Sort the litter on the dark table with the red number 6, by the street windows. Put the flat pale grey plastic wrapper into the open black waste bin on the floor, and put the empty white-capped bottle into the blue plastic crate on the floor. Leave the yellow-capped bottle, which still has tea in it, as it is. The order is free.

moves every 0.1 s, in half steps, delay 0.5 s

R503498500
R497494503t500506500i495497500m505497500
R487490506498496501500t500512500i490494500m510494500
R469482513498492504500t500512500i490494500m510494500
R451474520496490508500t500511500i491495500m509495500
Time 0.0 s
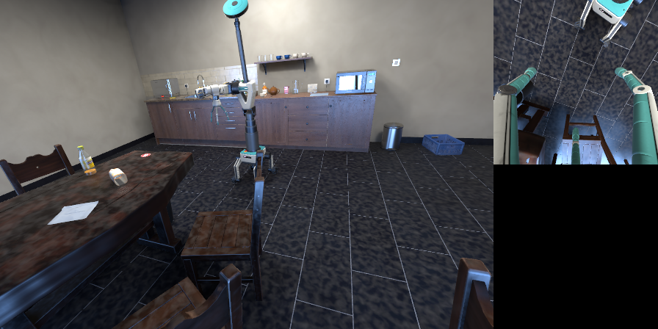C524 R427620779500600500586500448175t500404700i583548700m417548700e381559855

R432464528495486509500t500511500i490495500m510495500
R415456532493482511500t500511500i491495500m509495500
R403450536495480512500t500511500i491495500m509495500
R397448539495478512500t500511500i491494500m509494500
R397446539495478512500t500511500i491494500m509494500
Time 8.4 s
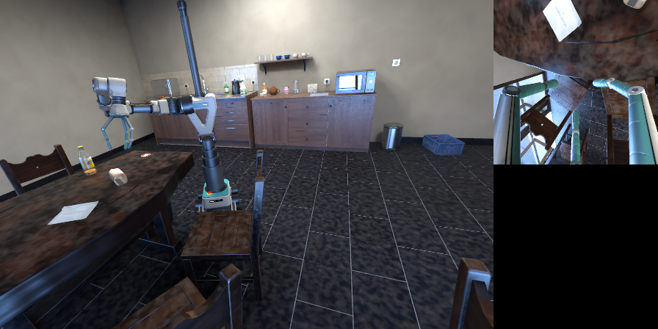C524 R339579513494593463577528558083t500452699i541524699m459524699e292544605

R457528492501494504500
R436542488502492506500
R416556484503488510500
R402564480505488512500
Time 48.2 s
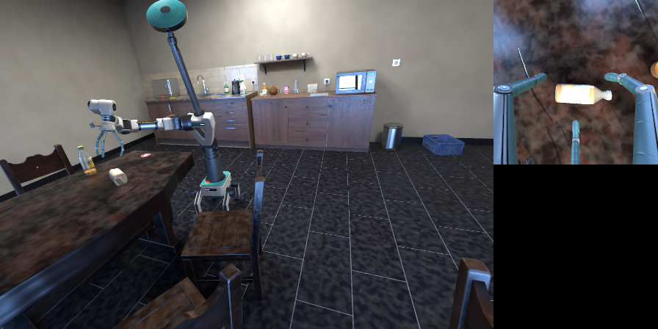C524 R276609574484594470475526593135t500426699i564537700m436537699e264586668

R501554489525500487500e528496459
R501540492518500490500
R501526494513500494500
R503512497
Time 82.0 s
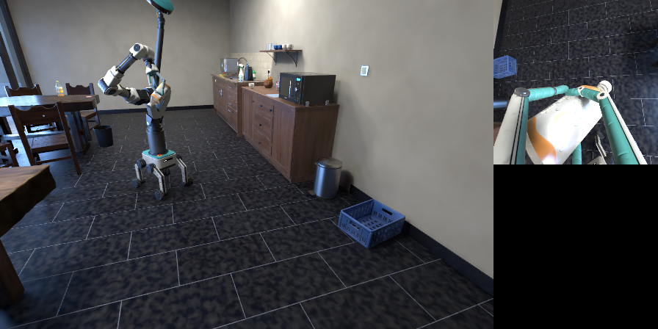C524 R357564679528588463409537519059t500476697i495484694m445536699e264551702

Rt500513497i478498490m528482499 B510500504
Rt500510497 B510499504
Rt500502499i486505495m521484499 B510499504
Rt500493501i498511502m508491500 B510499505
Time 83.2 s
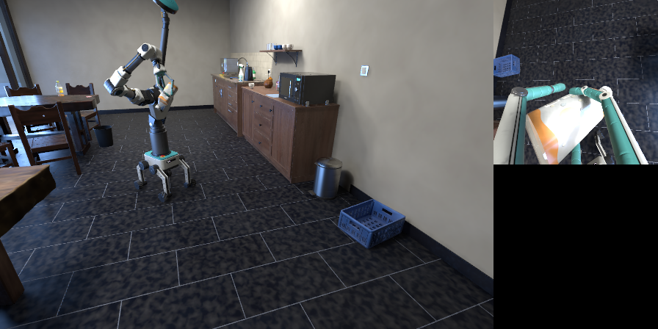C524 R372564675530588464408537515060t500469699i501490699m441535699e278551694

Rt500493502 B511500505
Rt500498500i493509499m511490500 B511499505
Rt500508498i483501493m521485500 B511499505
Rt500513497i478497490m528482499 B511499505
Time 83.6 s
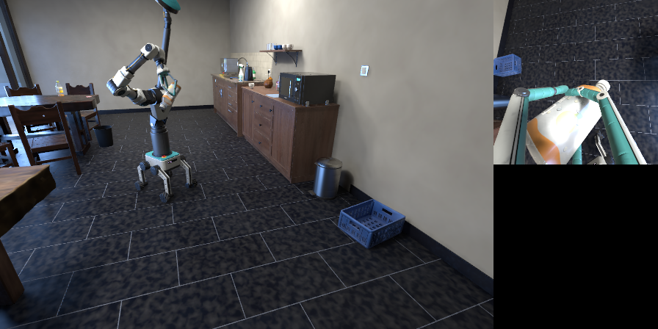C524 R378564673530588464408537514059t500476697i495484695m445537699e284551691

Rm527482499 B511500505
Rt500502499i487505496m521484499 B511500505
Rt500493501i498512502m507491500 B511500505
Rt500493502i499512503m506491501 B510499504
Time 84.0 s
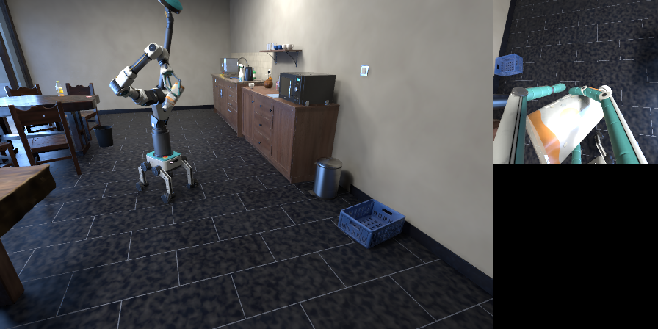C524 R385564672531588464408537513060t500470698i500489698m442536699e290551688

B509499504
Rt500504499i487504496m517488500 B509499504
Rt500512497i479498491m527483499 B509500504
Rt500512497i478497490m528482499 B509500504
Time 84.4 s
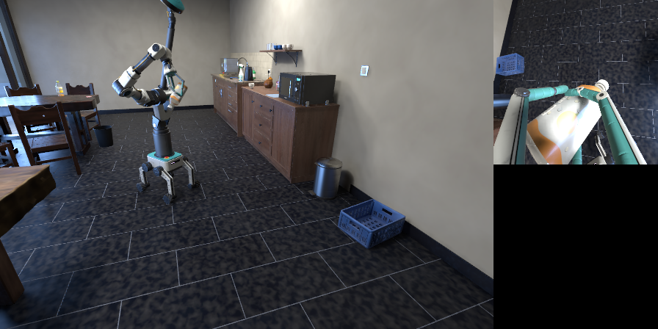C524 R391564670531588465408537511059t500475697i495484694m445537699e296551686

Rt500507498 B508500504
Rt500498501i492508499m514488500 B508499503
Rt500492502i498512503m506492501 B507499503
B507500503
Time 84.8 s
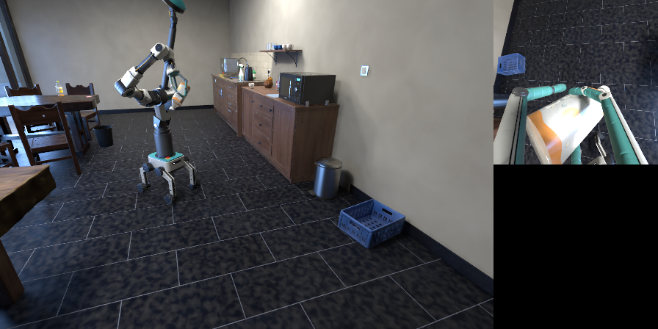C524 R396564669532588465408537510059t500473698i499488697m442535699e301551683

Rt500498500i493509499m511490500 B506500503
Rt500508498i483501493m522485500 B505500502
Rt500513497i478497490m528482499 B504500502
B504500502
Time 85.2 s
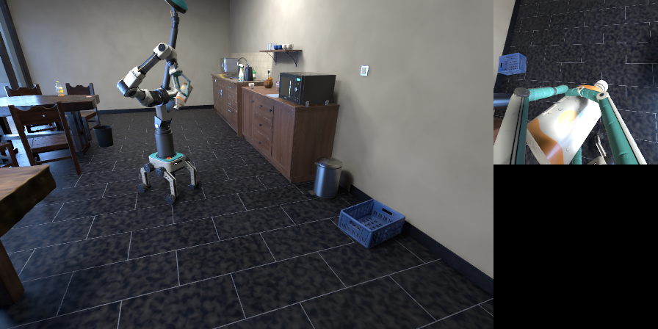C524 R401564668532588466408537509059t500475698i496485695m444536699e305551681

Rt500502499i486505496m521485499 B504500502
Rt500493501i498512502m508491500 B503500501
Rt500493502i499512503m506491501 B502500501
Ri498512502m507491500 B502499501
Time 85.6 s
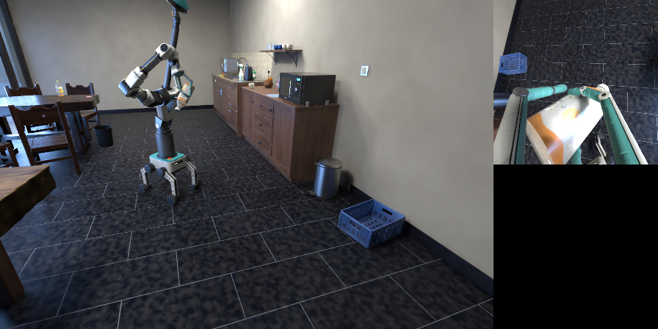C524 R404564668532588466408537509059t500475697i497486696m443535699e309551680

Rt500504499i487504496m516487500
Rt500512497i479498491m526483499
Rt500512497i477497490m528482499 B501500500
Rt500507498i481501492m527483499
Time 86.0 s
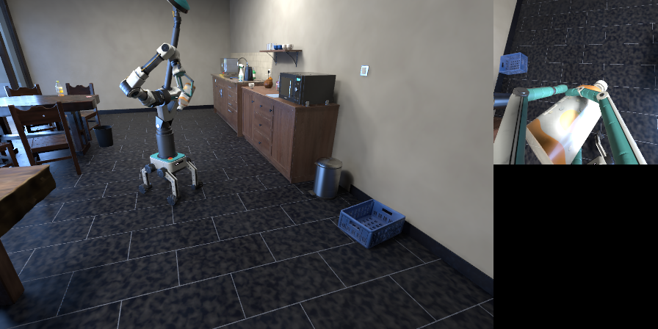C524 R406564667532588466407537508060t500472698i497486696m444537699e311551679

Rt500501500i489506497m518486500 B503500501
Rt500492502i498512503m506492501 B504500502
B506500503
Rt500495501i496511501m508491500 B507500503
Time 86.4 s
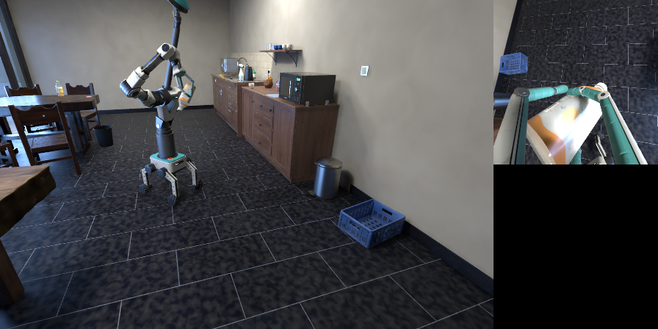C524 R406564667532588466408537508058t500476697i496485695m444535699e311551678

Rt500506499i486502495m519486500 B508500503
Rt500513497i477497490m528482499 B508500504
Ri478498490 B509499504
Rt500505498i482503493m525483499 B510499504
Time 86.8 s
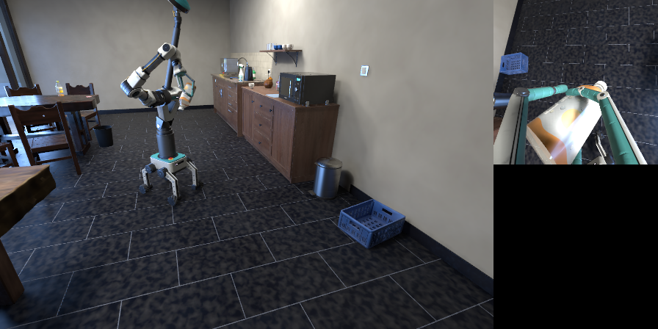C524 R408564667533588466407537508060t500472698i498487697m443536699e313551678

Rt500496501i494510500m511489500 B510499505
Rt500492502i499512503m506491501 B510500505
B511500505
Rt500501500i492507499m513489501 B511500505
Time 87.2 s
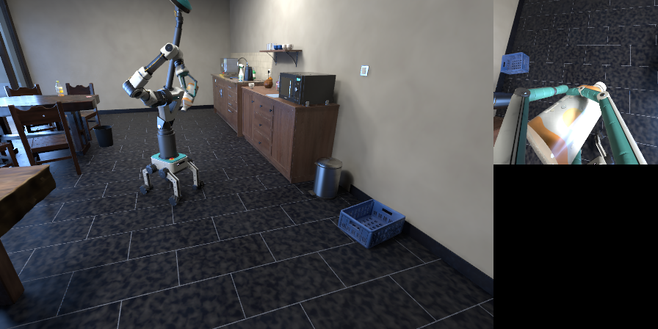C524 R412564666533588467407537507058t500476697i496484695m444536699e317551676

Rt500510497i482500492m524484499 B511499505
Rt500512497i478498490m528482499 B511499505
B511499505
Rt500501500i489506497m518486500 B510500504
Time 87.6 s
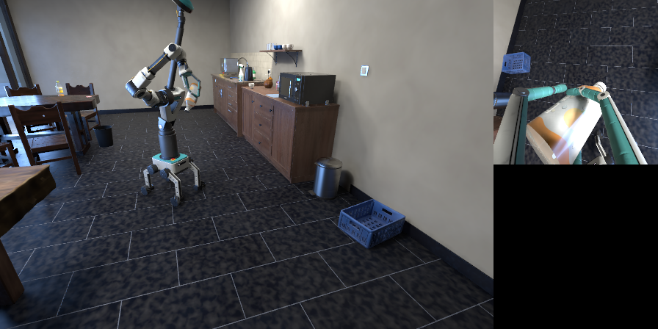C524 R418564665533588467407537506061t500470699i499488697m442536699e322551674

Rt500492502i499512503m506492501 B509500504
Ri499512503 B509500504
Rt500495501i497511502m508491500 B508499504
Rt500506499i485502495m519486500 B507499503
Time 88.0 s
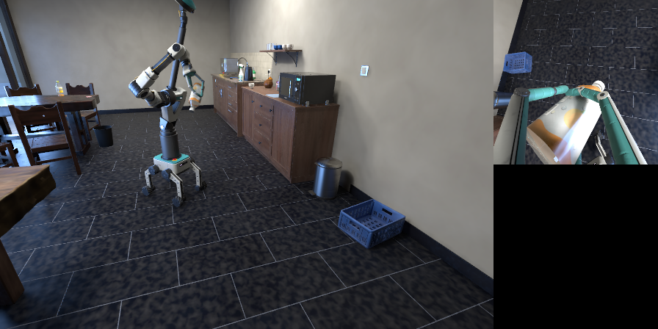C524 R424564664534588467407537504058t500476697i495484695m445536699e329551672

Rt500513497i477497490m528482499 B506500503
B506500502
Rt500505498i483503493m525483499 B504500502
Rt500496501i495510500m511489500 B503500501
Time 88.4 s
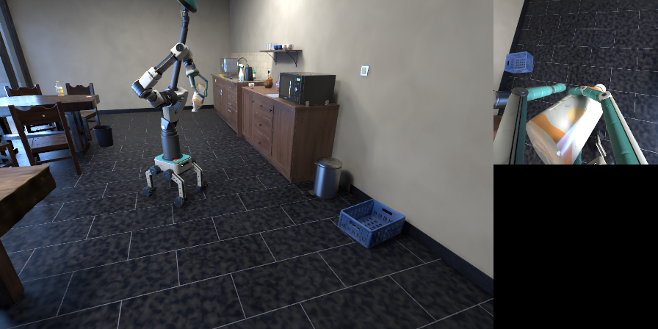C524 R430564663534588468407537503060t500469699i500490698m442536700e334551670

Rt500492502i500513503m506491500
hold
Rt500501500i491507499m514488501 B501500501
Rt500510497i481499492m524484500 B503500502
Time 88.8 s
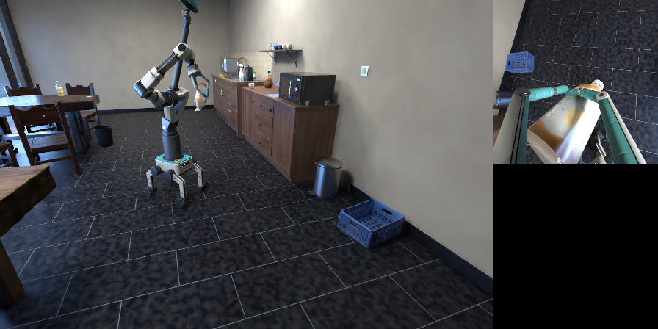C524 R433564663534588468407537502059t500476697i494484694m445537699e337551668

Rt500512496i478497490m528482499 B505500502
Rt500508498 B506499502
Rt500499500i490507498m517487500 B507499503
Rt500492502i498512503m506492500 B508499504
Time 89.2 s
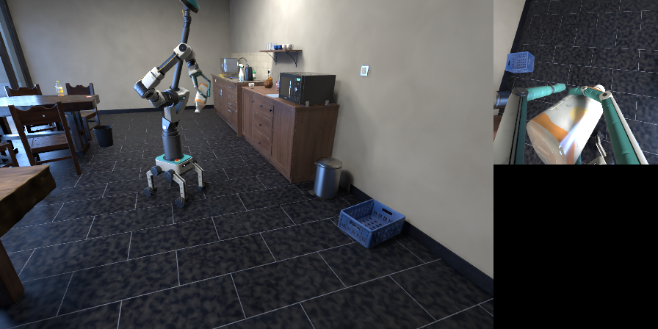C524 R434564663535588468407537502060t500469699i501491698m441536699e338551668

B510500504
Rt500497501i496510501m509490501 B511500505
Rt500507499i485502495m520486501 B511500505
Rt500513497i478497490m528482500 B510499505
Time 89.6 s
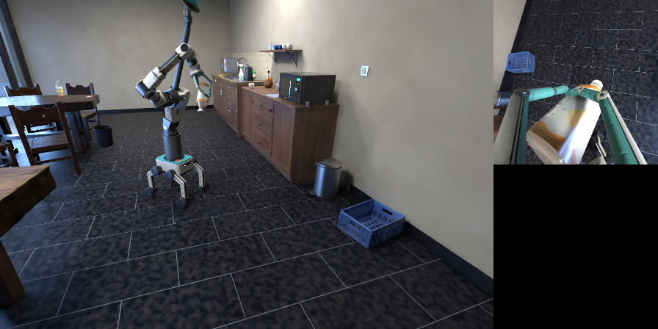C524 R437564662535588468407537502058t500476697i495484694m445537699e341551667

B510499504
Rt500504499i483503494m523483499 B510499504
Rt500495501i495510501m510490500 B509500504
Rt500492502i498512502m506492500 B508500504
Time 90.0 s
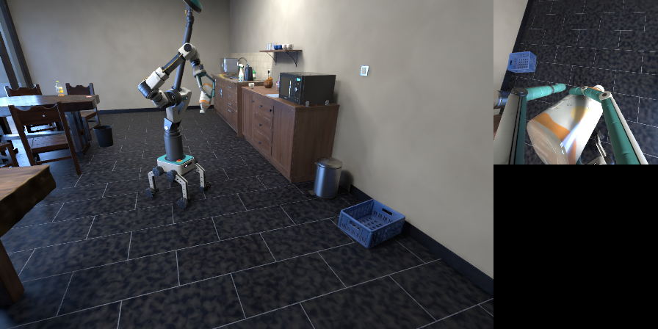C524 R442564662535588469407537500060t500470698i500490698m441536699e346551665

B507500503
Rt500502500i490506498m514488501 B506500502
Rt500511497i481499492m524484500 B504500502
Rt500512496i478497490m528482499
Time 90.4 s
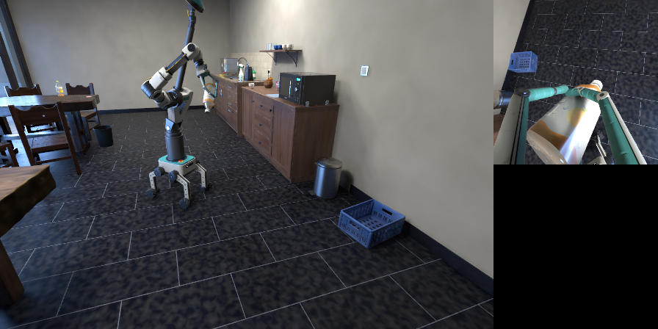C524 R448564661536588469407537499058t500476697i495484695m445537699e352551663

Rt500507498i480501492
Rt500498501i491507499m515487500 B501500501
Rt500492503i498512503m506491501 B503500501
Rt500493502 B505499502
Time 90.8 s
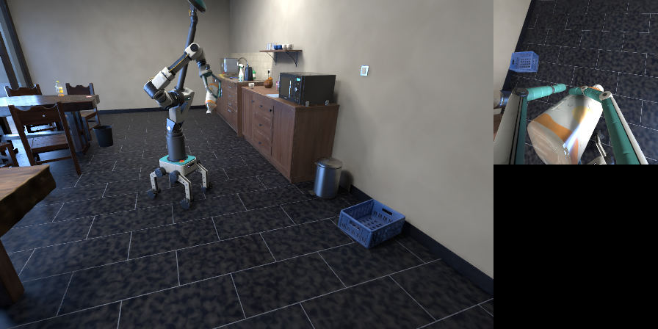C524 R451564661536588470407537498059t500472698i500489697m442536699e356551662

Rt500498500i494509500m510490500 B506499502
Rt500508498i484502494m521486500 B507500503
Rt500513497i478497490m528482499 B508500504
Ri479499491 B509500504
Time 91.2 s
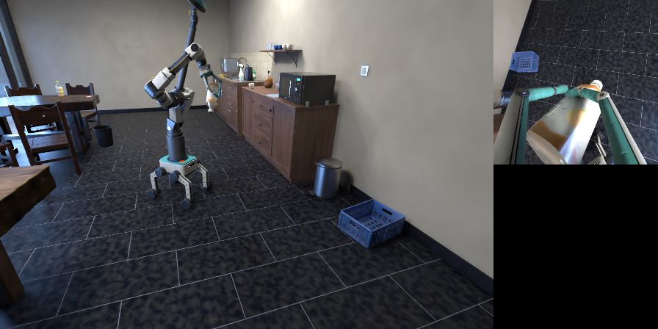C524 R452564661536588470407537498059t500475697i496484695m445537699e357551662

Rt500503499i485504495m522484500 B510499504
Rt500494501i496511501m509491500 B510499505
Rt500492501i498512502m506492500 B511499505
Rt500494501 B511500505
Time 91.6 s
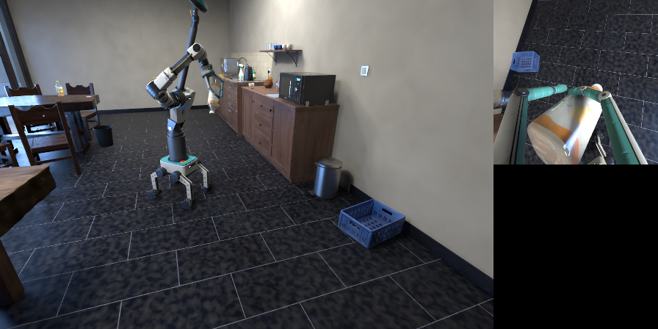C524 R456564660536588470407537498058t500475697i498487696m443535699e360551661

Rt500503499i489505497m515488500 B511500504
Rt500511498i480498492m525483500 B510500504
Rt500512497i478497490m528482499 B509499504
B508499504
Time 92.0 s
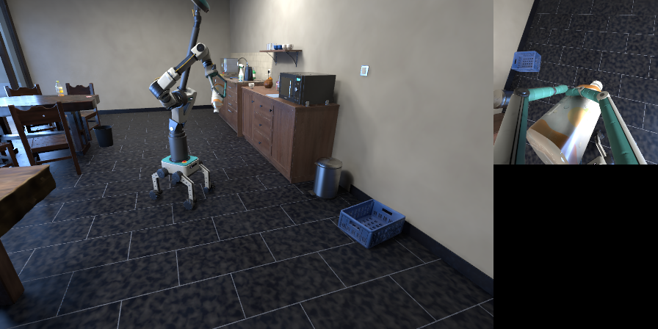C524 R461564660537588470407537496060t500473698i497486696m444536699e365551659

Rt500499500i490507498m516488500 B507500504
Rt500492502i498512502m506492500 B506500503
B504500502
Rt500497501i494509501m510490501 B503500501
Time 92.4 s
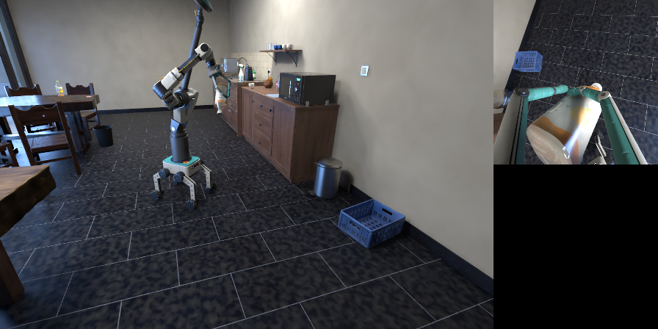C524 R467564660537588471407537495058t500476697i497485696m443535699e371551658

Rt500507499i484501495m521486501
Rt500513497i477497490m528482500
B502500501
Rt500504499i484504494m523484500 B504500502
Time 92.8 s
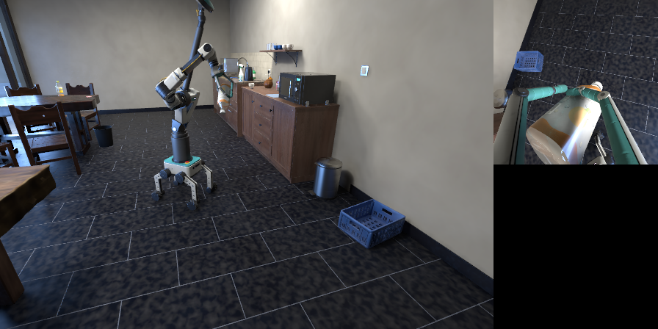C524 R471564660537588471407537494060t500471698i499488697m443536699e375551657

Rt500495501i495510500m510490500 B505499502
Rt500492501i498512502m506492500 B506499503
Rt500494501 B508499503
Rt500502500i490506498m514488501 B509500504
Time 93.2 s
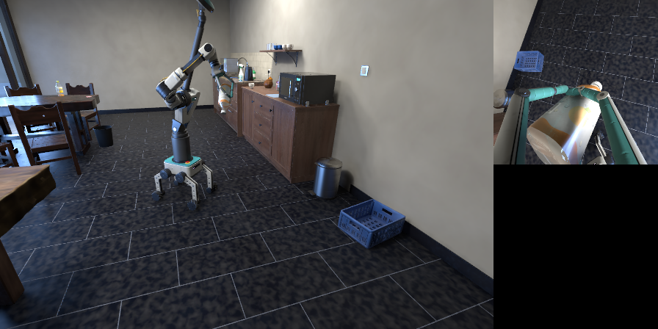C524 R472564660537588471407537494058t500476697i496484695m445536699e377551657

Rt500510498i480499492m524484500 B510500504
Rt500512497i478497490m528482499 B510500505
B510499505
Rt500499500i489507498m517486500 B510499505
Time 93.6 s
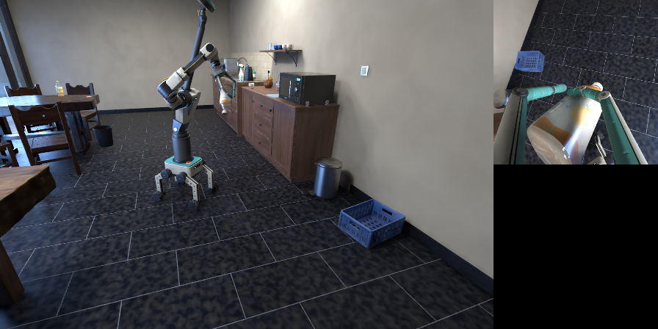C524 R475564659538588472407537493060t500470698i500489697m443536699e379551656

Rt500492502i498512503m506492501 B511499504
B511500504
Rt500497501i495510501m509491501 B510500504
Rt500507498i485502494m519486500 B508500504
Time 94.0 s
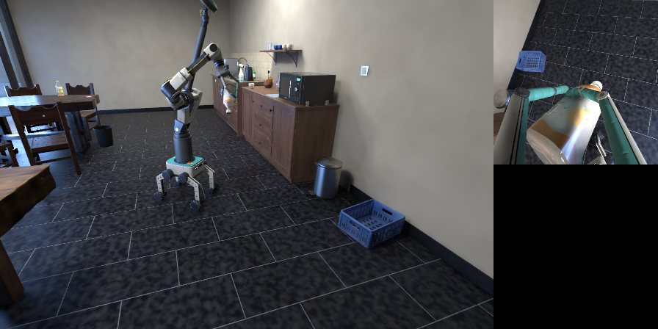C524 R481564659538588472407537492058t500476697i495484695m445536699e385551655

Rt500513497i477497490m528482499 B507500504
B506500503
Rt500504499i484503494m523483499 B505499502
Rt500495501i496510500m510489500
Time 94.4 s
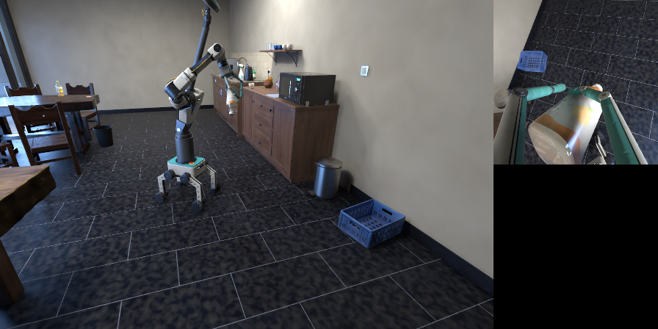C524 R487564659538588473408537491060t500469699i500490698m442536699e391551653

Rt500492502i499513503m506491501 B501500501
hold
Rt500502500i490506498m514488500 B502500501
Rt500511497i480499491m524484499 B504500501
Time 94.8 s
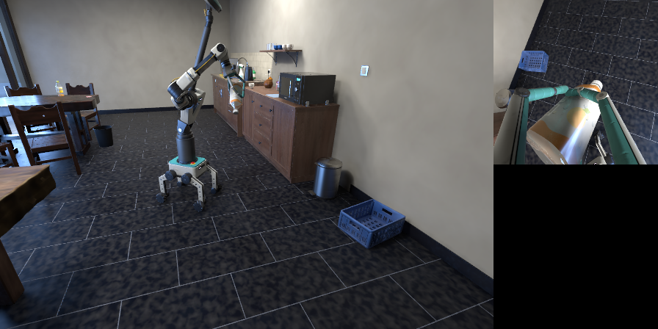C524 R491564659538588473408537490059t500476697i494484695m445537699e395551652

Rt500512497i478497490m528482499 B505500502
B506500502
Rt500499500i489507498m517487500 B507499503
Rt500492502i498512502m506492500 B508499504
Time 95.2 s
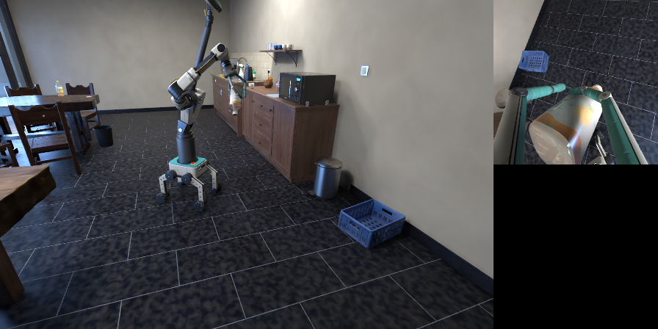C524 R491564659538588473408537490060t500469699i501490699m441536700e396551652

Rt500493502 B509499504
Rt500497501i495510501m509491501 B510500504
Rt500507499i485502495m520486501 B511500505
Rt500513496i477497490m528482499 B511500505
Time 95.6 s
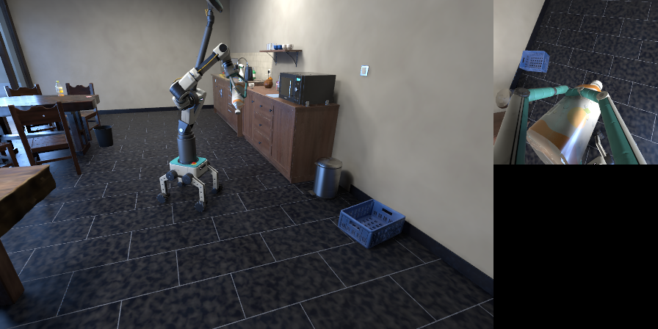C524 R494564659539588473408537489058t500476697i495484695m445536699e399551651

Rt500510497i478498490 B511499505
Rt500504499i483503494m523484499 B511499505
Rt500495502i495510501m510490501 B510499504
Rt500492502i498512502m506492500 B509500504
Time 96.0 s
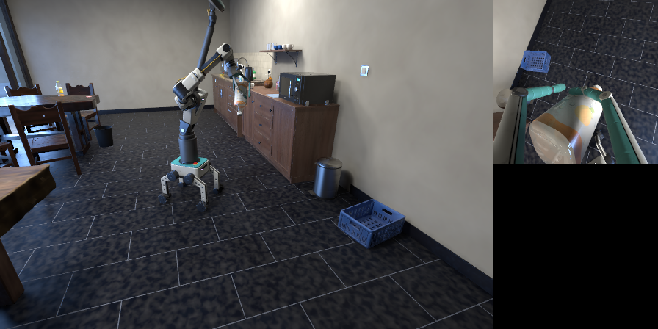C524 R499564659539588474408537488060t500470699i500490698m442536699e404551650

B508500504
Rt500502500i490506498m514488501 B507500503
Rt500511497i481499492m524483500 B506500503
Rt500512496i478497490m528482499 B505500502
